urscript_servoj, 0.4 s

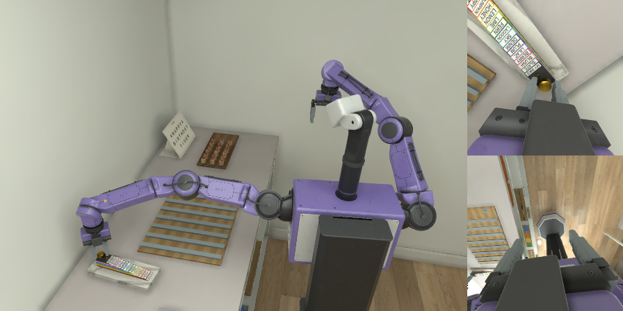R joints 146 -11 47 44 30 -131 89, 489 30 1268, 0 0 -100, 0 -100 0, 94. L joints 145 75 -105 39 78 -92 123, -8 851 923, 0 0 -100, -46 89 0, 32. Torso joints 729. Base. Camera -972 280 1998, 84 7 -54, 9 -100 1
servoj([2.5558, -0.1900, 0.8128, 0.7663, 0.5295, -2.2945, 1.5460]) # right
rq_move(0) # right
servoj([2.5392, 1.3124, -1.8407, 0.6729, 1.3699, -1.6071, 2.1552]) # left
rq_move(167) # left
set_torso([0.729])
set_base([0.000, 0.000, 0.0000])

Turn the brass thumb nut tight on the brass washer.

servoj([2.5521, 1.3222, -1.8502, 0.6545, 1.3699, -1.6190, 1.9924]) # left
rq_move(197) # left
set_base([0.000, 0.000, -0.0003])
